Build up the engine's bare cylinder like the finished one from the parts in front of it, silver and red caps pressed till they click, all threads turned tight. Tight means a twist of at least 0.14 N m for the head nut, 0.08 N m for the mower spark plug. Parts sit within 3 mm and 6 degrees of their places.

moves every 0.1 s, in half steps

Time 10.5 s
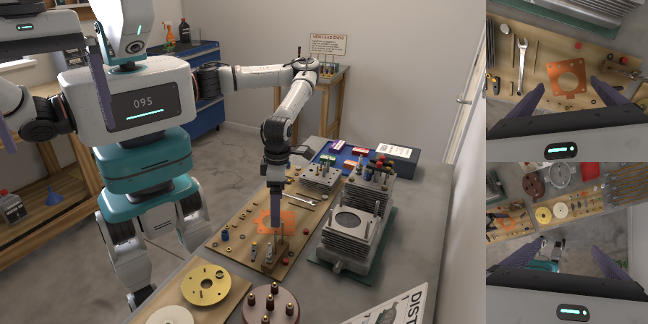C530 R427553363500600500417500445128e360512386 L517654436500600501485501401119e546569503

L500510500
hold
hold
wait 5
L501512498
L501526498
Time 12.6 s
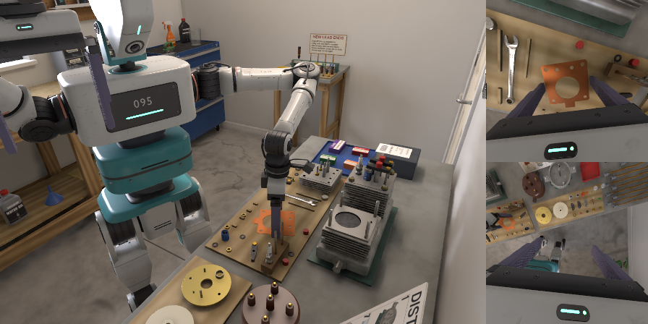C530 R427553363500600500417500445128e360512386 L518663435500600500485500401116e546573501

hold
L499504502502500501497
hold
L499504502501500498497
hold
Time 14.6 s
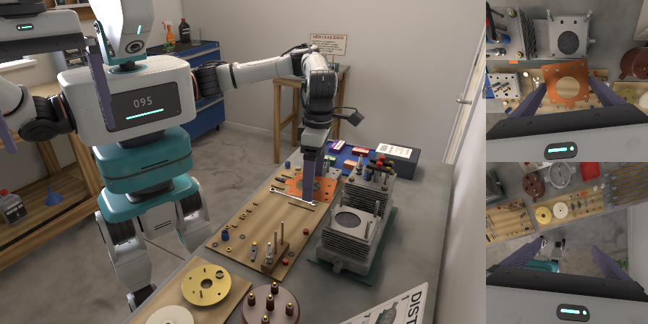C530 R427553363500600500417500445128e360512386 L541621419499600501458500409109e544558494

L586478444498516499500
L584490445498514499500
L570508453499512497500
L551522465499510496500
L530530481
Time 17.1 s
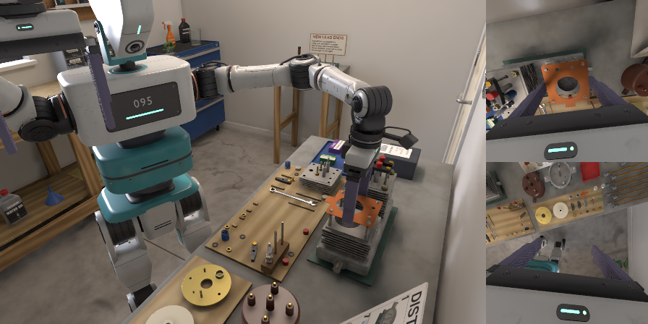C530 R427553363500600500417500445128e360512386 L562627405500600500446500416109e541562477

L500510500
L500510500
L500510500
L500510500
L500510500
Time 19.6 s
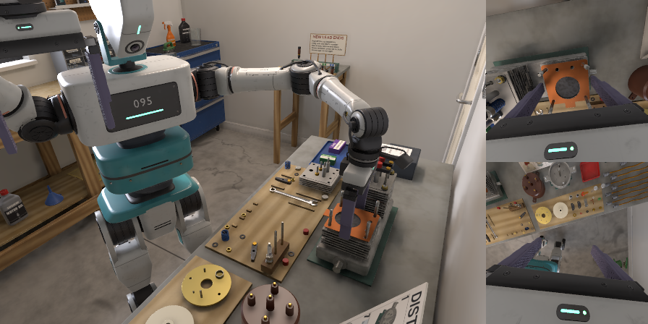C530 R427553363500600500417500445128e360512386 L562639405500600500446500416119e542566477

hold
hold
hold
L500476500500500500508
L501448503
L499418515
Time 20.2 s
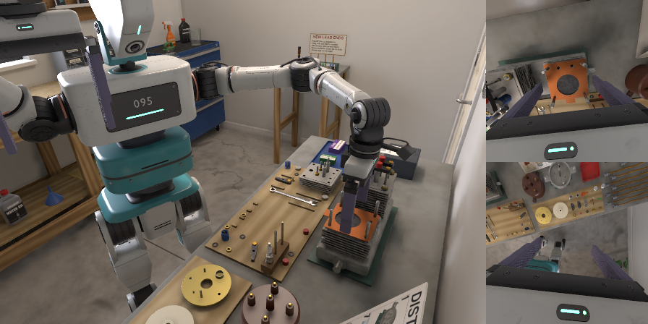C530 R427553363500600500417500445128e360512386 L562631405500600500445500416127e541564477

L498400529
L500404553
L499420574
L499446597
L497470616
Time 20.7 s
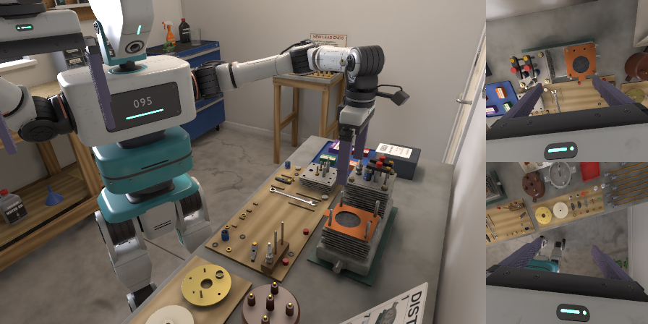C530 R427554363500600500417500445128e360512386 L562610425501600500446500416127e544556494

L498498625
L497518626
L496534624
L497544620
L497556616
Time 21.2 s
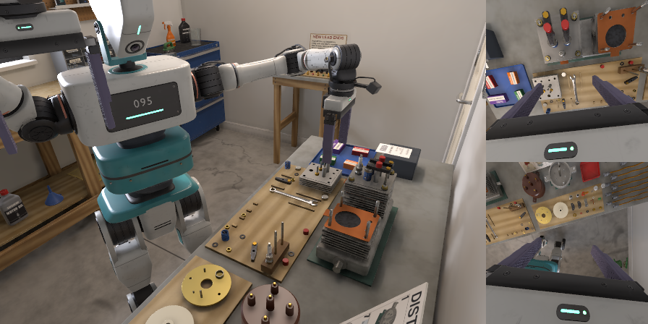C530 R427553363500600500417500445128e360512386 L562617458500600500446500416127e541566526

L497566609
L497574603
L498582595
L499588578e452534562
L498590559e463526544
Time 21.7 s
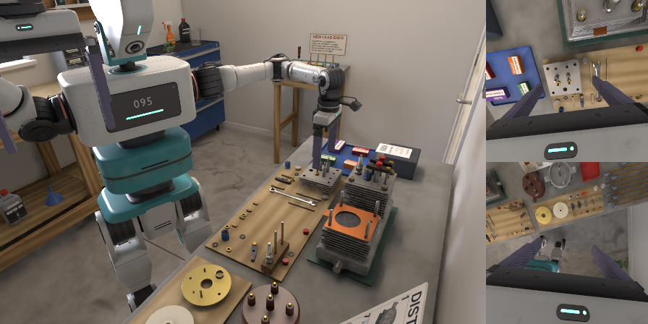C530 R427554363500600500417500445128e360512386 L561639483500600500446500416127e528576549

L499574532e479512524
L499552515e490506509
L501526504e497504503
Le499496502
L500500500
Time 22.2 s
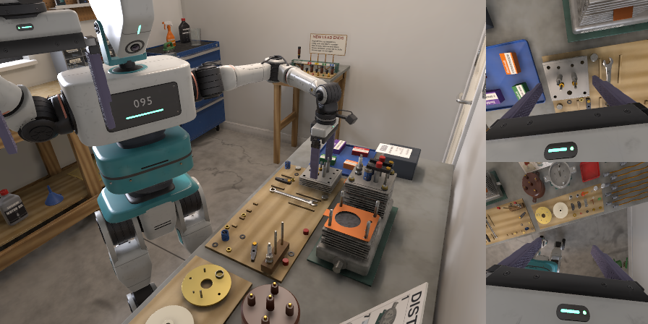C530 R427553363500600500417500445128e360512386 L561649487500600500445500416127e525578553

hold
hold
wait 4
L499514497
L499528496
L501538498
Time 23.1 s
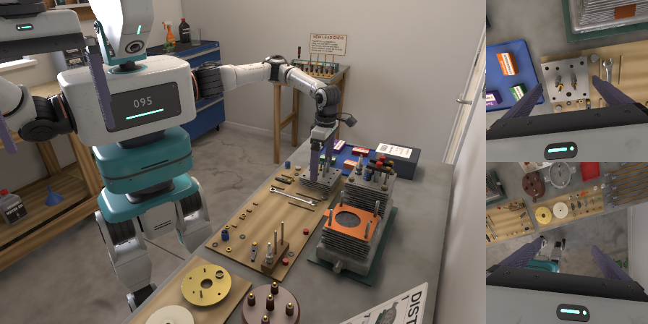C530 R427553363500600500417500445128e360512386 L561652486500600500446500416127e526577552

L500538500
L499532502
L500520500500498500500
L500510500
L501502498500500500500
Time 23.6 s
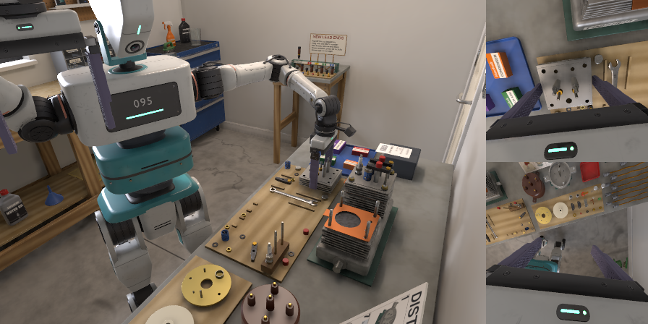C530 R427553363500600500417500445128e360512386 L561659486499600501446500416127e527577551

L500500500
L500500500500500500475
hold
hold
hold
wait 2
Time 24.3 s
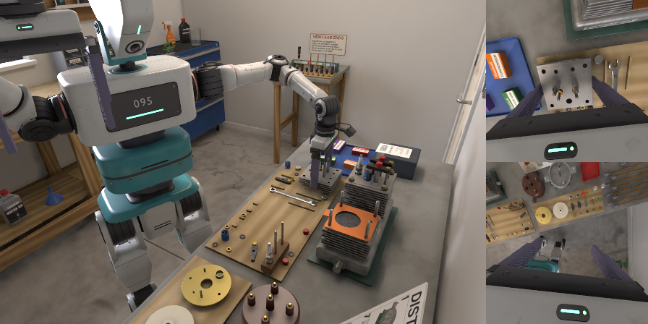C530 R427553363500600500417500445128e360512386 L561659486499600501446500416116e527577551

hold
hold
L500480500
L501456498
L501426492
L498402489e501506498
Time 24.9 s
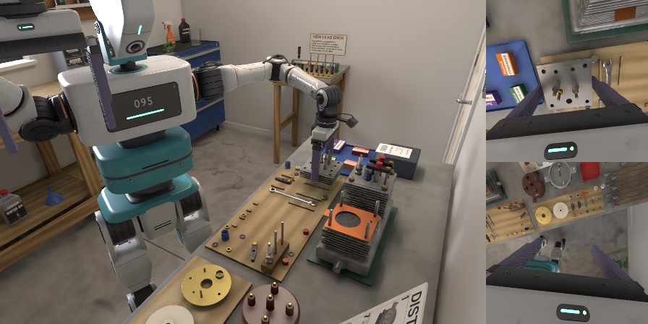C530 R427553363500600500417500445128e360512386 L561648485499600501446500416116e526577552

L499392480
L502392471
L502396460
L501402449
L501410437
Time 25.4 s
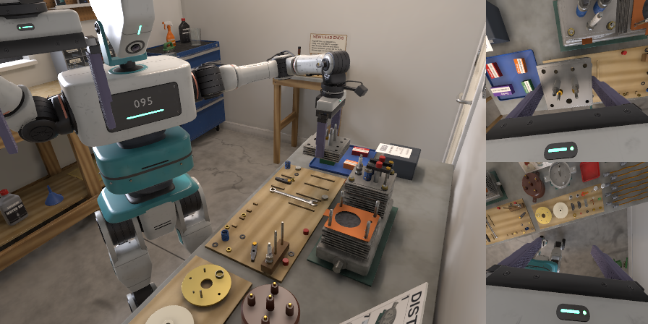C530 R427553363500600500417500445128e360512386 L561621475499600501446500416116e533573544

L502420424
L501432413
L500442406498500499500e530456422
L501454403e524452415
L502466399
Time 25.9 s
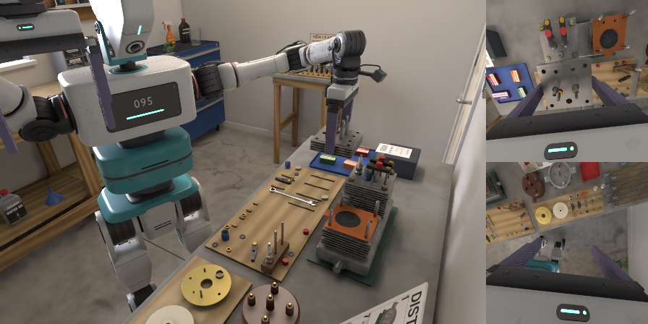C530 R427554363500600500417500445128e360512386 L562607450499600501446500416116e542562522

L501478396
L502488394
L502500394
L502510394
L502520399
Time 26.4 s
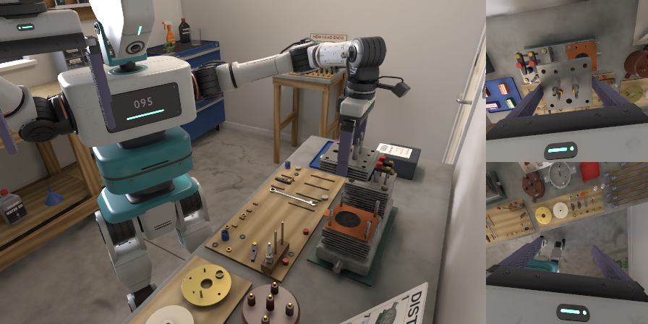C530 R427553363500600500417500445128e360512386 L562607421499600501446500416116e543556495

L503530403
L501542420
L502548441499500497500
L503544469e495512473
L501532490e500508494
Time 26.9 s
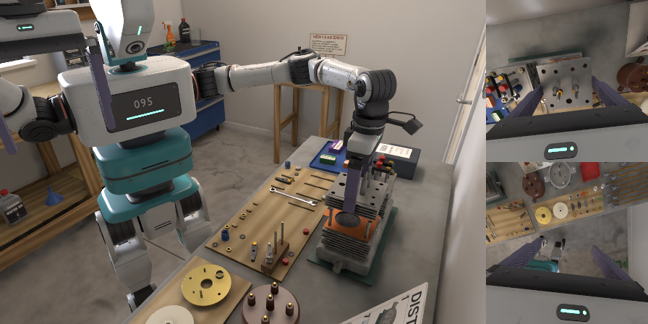C530 R427554362500600500417500445128e360512386 L562620404500600501446500416116e540559476

L502514501e502506505
Le501502503
hold
hold
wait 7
L497494501
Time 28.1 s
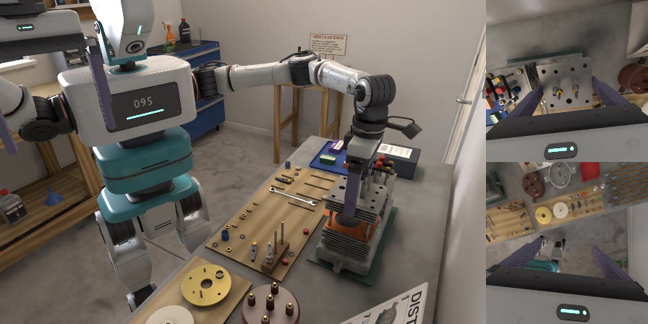C530 R427554363500600500417500445128e360512386 L562621405500600500446500416116e541560476

hold
L497492501
hold
hold
hold
L500496500
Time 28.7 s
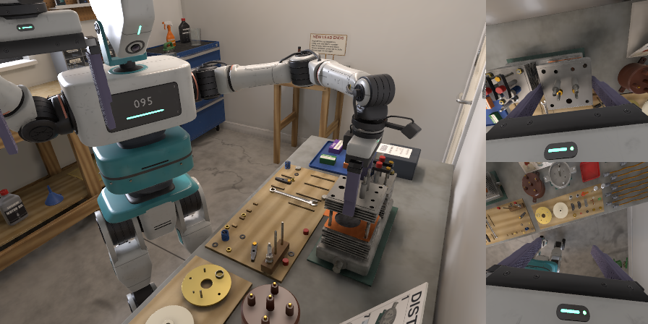C530 R427554363500600500417500445128e360512386 L562621405500600500446500416116e541560477

L500498500
L500500500
L499500502
L497502501
L497502501
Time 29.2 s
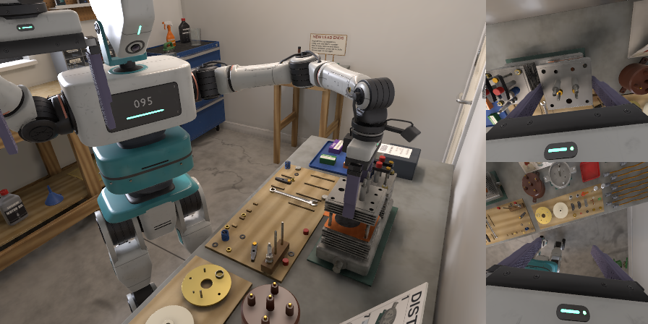C530 R427554363500600500417500445128e360512386 L562623405500600500446500416116e541560477

L500502500
L500504500
L498504499
L497504501
L499504502
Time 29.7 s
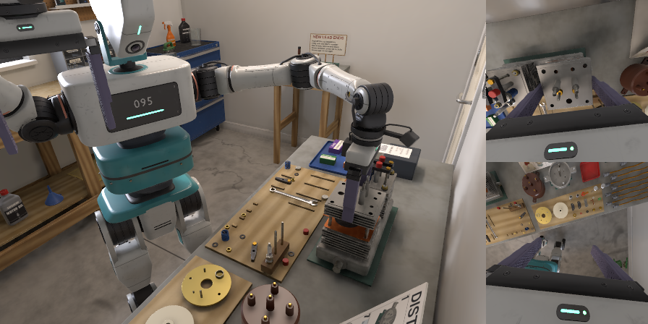C530 R427554363500600500417500445128e360512386 L562626405500600500446500416116e541561477

L500506500
L500504500
L498504499
L497504501
L497504501
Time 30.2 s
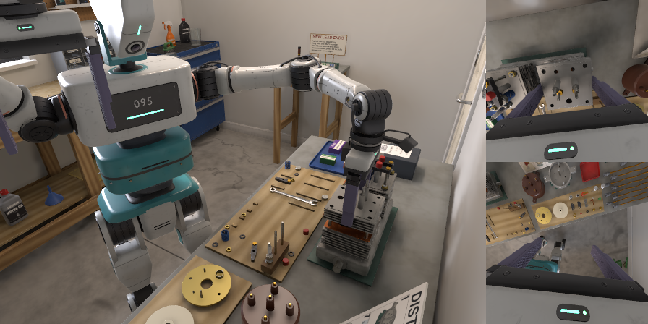C530 R427554363500600500417500445128e360512386 L562629405500600500446500416116e541563477

L500504500
L500504500
L500504500
L497504501
L497504501
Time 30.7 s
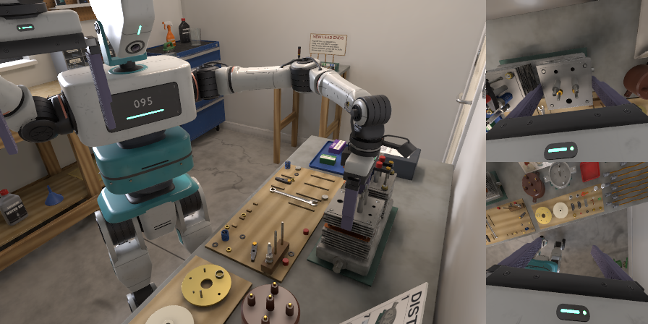C530 R427554363500600500417500445128e360512386 L562632405500600500446500416116e542564477

L499504502
L500504500
L498504499
L498504499
L500504500
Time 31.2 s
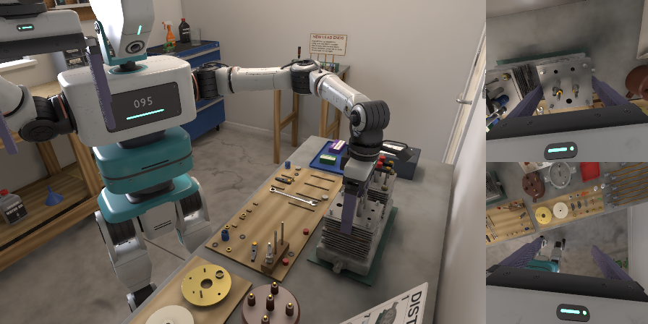C530 R427554363500600500417500445128e360512386 L562635405500600500446500416116e542565477

L499504502
L499506502
hold
L500494500500500500500
hold
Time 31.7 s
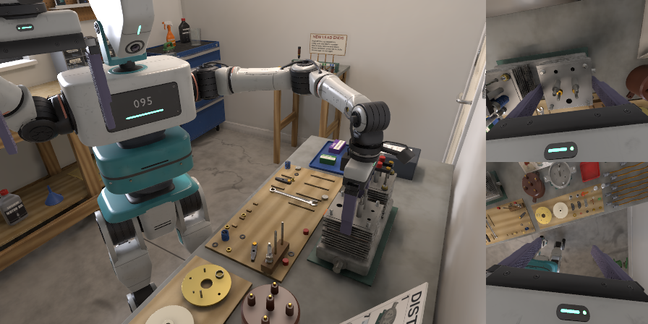C530 R427554363500600500417500445128e360512386 L562635405500600501446500416116e542566477

hold
hold
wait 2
L497500501498500499510
hold
hold
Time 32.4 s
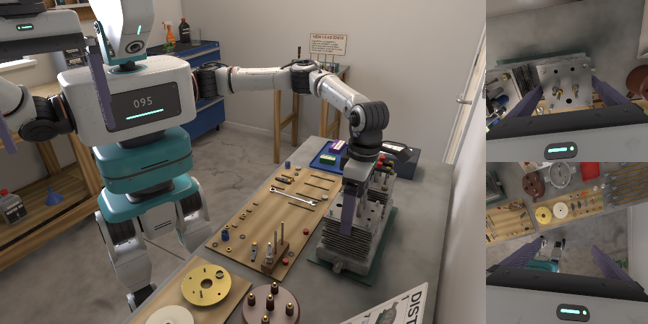C530 R427553363500600500417500445128e360512386 L562635405500600500446500416126e542566477

hold
hold
hold
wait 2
L500502500
L503502499
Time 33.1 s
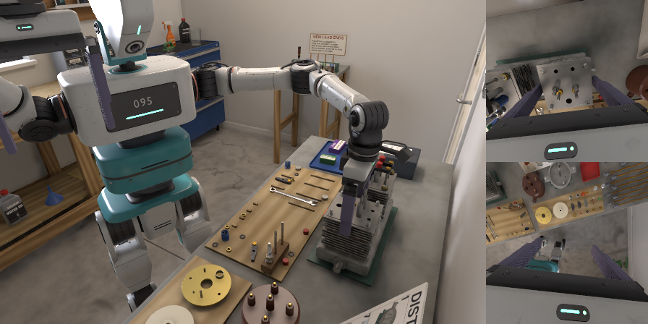C530 R427554363500600500417500445128e360512386 L562635405500600500446500416126e542566478

hold
L500500500
hold
hold
L500484500
L500460500
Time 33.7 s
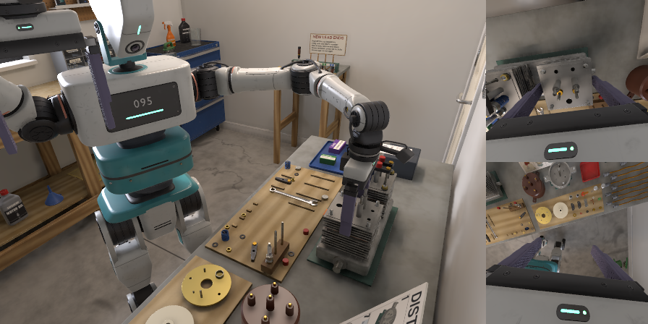C530 R427554363500600500417500445128e360512386 L562634405500600500446500416126e542565477

L500438500
L500424500
L498424499
L498432499500500500460
L484450503500500500460
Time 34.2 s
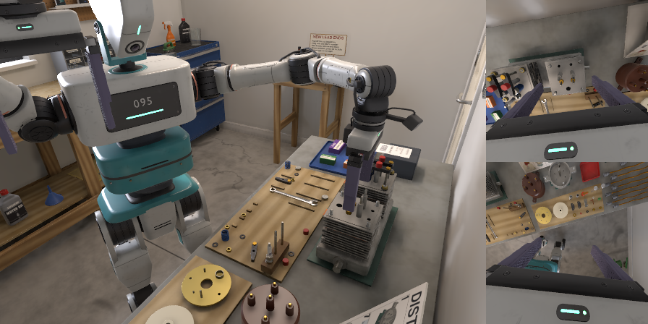C530 R427553363500600500417500445128e360512386 L562617405500600500446500416126e540558477

L465470509500500500460
L435492515
L406510519500500500460
L390524522502500501460
L385536525501500503460e506504524
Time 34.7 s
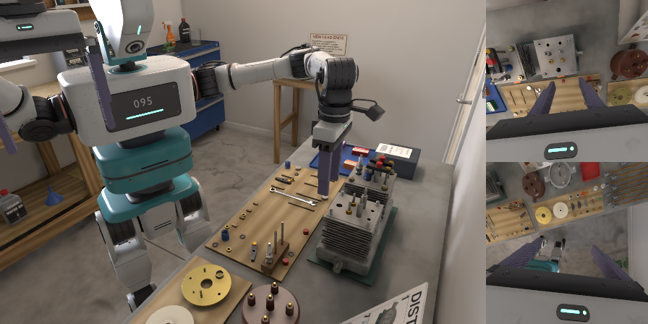C530 R427553363500600500417500445128e360512386 L542614409501600500446500416050e542557484

L385546525501500503476e505506517
L385552525e504510508
L387558523
L392562523
L396572522
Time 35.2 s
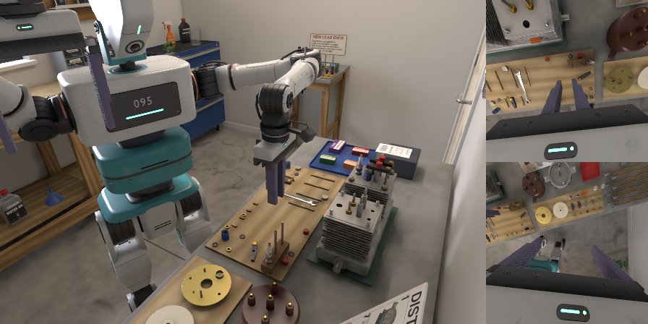C530 R427553363500600500417500445128e360512386 L512629416501600500446501416026e543560484

L403578521
L417586517499502502500
L434590512
L459578509e493530472
L483558505
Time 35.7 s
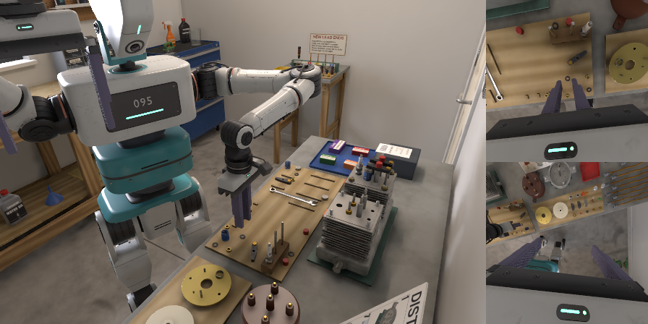C530 R427553363500600500417500445128e360512386 L492651420501600500446500416026e541569475

L496534501
hold
hold
hold
hold
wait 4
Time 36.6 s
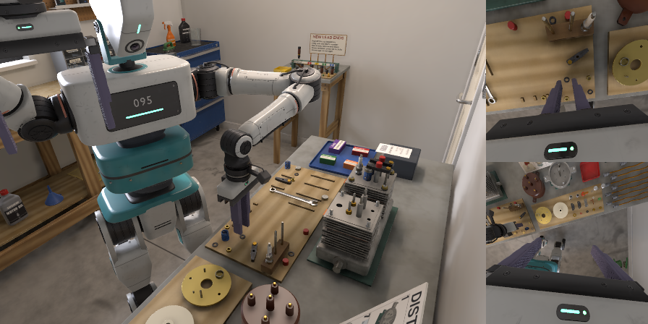C530 R427553363500600500417500445128e360511386 L491655420500600500445500416026e541571474

L502520501
L502538501
L500540500
L500530500
L500516500
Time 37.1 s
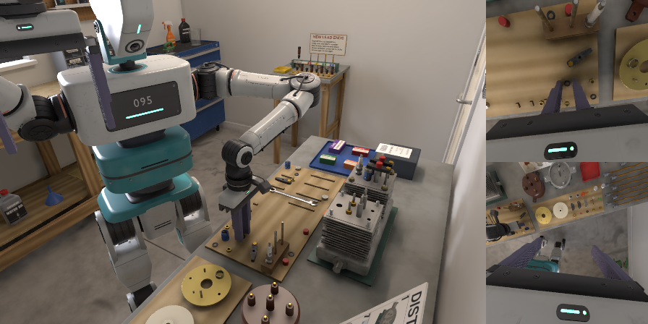C530 R427553363500600500417500445128e360511386 L492663421500600500445500416026e541575473

hold
L500502500500500500485
hold
hold
hold
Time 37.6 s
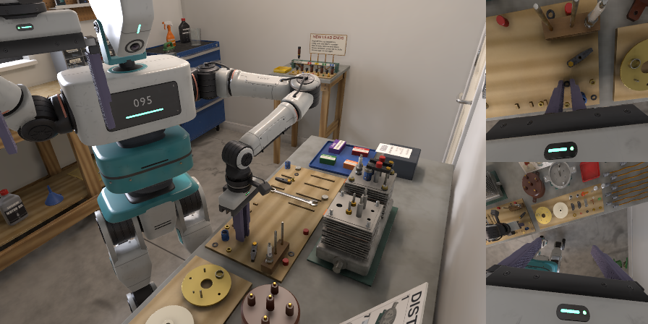C530 R427553363500600500417500445128e360511386 L492663421500600500445500416016e541575473

hold
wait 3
L503476499
L507446498
L525412496
L546394495
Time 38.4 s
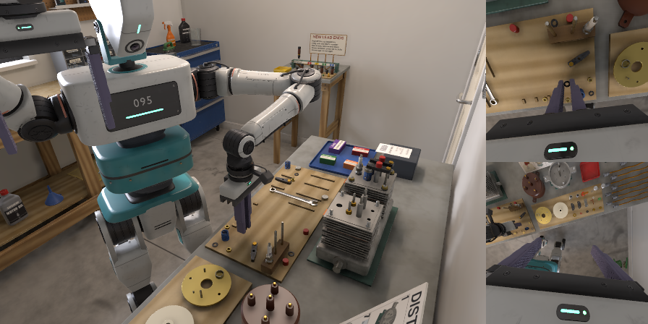C530 R427554363500600500417500445128e360511386 L494652420500600499446500416016e542570476

L568390493
L584394490e505454544
L594402487e502460537
L601410485e501472528
L610418484e500476519
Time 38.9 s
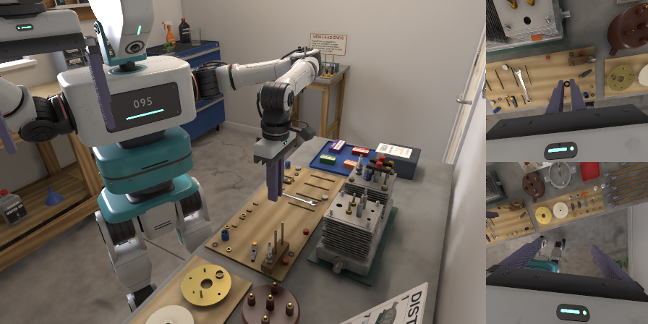C530 R427553363500600500417500445128e360512386 L517624417500600500445500416016e543559488

L614426484
L619436483
L623444483
L628458482
L630474481
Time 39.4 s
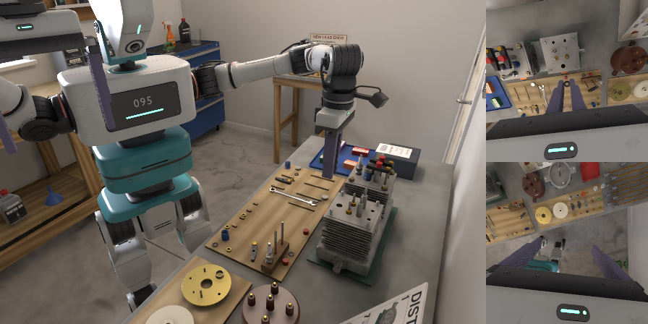C530 R427553363500600500417500445128e360512386 L547608413499600500445499416016e542555485

L626500481
L612528483
L586558486499498496500
L558580491
L532578494
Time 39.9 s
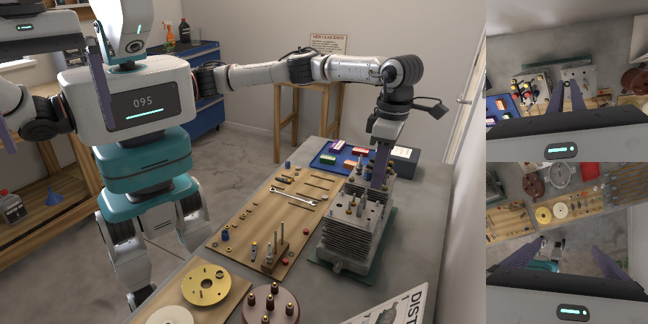C530 R427553363500600500417500445128e360512386 L576616408499600500446499416016e539559473

L514560497501500498500
L503532499
L500512500
L500502500
hold
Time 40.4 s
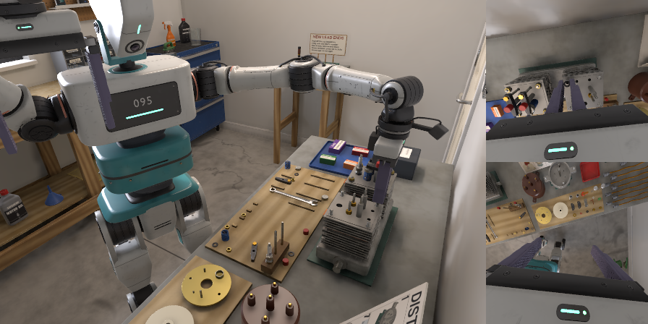C530 R427553363500600500417500445128e360512386 L578624408500600500446500416016e540563473

hold
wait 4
L500502500
L498504499
L498506499
L500506500
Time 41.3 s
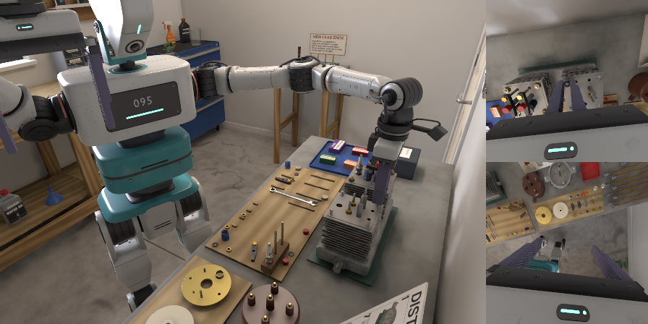C530 R427553363500600500417500445128e360512386 L578625408500600500446500416016e540563473

L500506500
L500508500
L500508500
L500508500
L500510500
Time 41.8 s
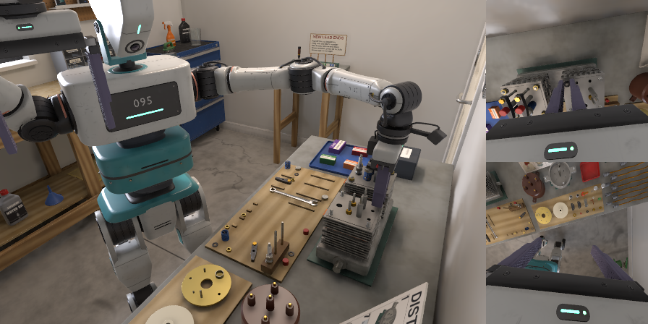C530 R427553363500600500417500445128e360512386 L578627408500600500446500416016e540564473

L500510500
L500508500
L500508500
L500508500
hold
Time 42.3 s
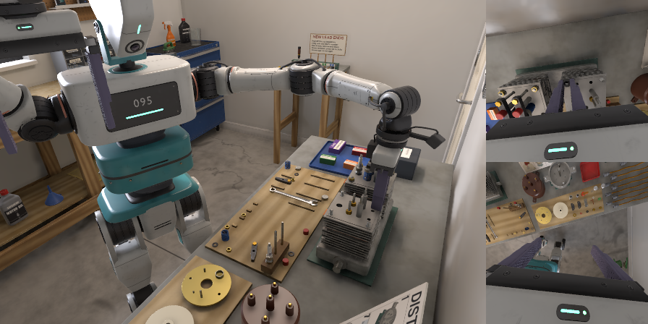C530 R427553363500600500417500445128e360512386 L578629408500600500446500416016e540565473

hold
L500500500500500500510
hold
hold
hold
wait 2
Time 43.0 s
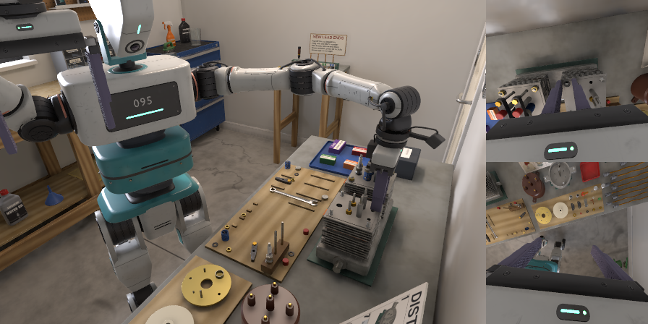C530 R427553363500600500417500445128e360512386 L578629408500600500446500416026e540565473

L500476500500498500500
L497448501500496500500
L487418500500492500500
L474398501500490500500
L453402502500488500500e495448515
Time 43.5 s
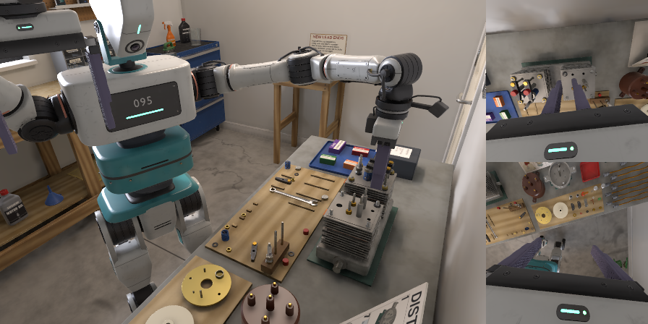C530 R427553363500600500417500445128e360512386 L575613408500600500451500413026e539558474

L431420503500488500500
L409450505500488500500
L390476505501488503500
L379504505501488503500
L375524506499486502500
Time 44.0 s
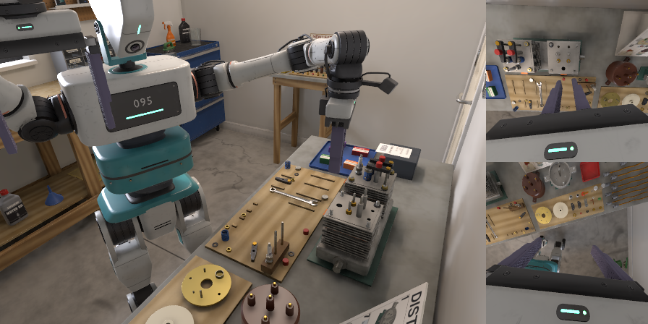C530 R427553363500600500417500445128e360512386 L545602410501600499462500407026e540551482

L376540507501486503500
L380550504501486503500e502506501
L384558503501486503500
L386564504499486502500
L388570504499488502500
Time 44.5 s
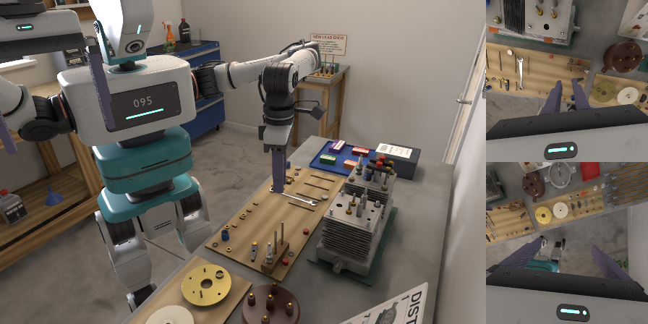C530 R427553363500600500417500445128e360512386 L514617411502600500475500403026e541554482

L390574503499488502500
L392578504501486504500
L397580503501486504500e485518448
L401582505499486502500
L405582504499486502500
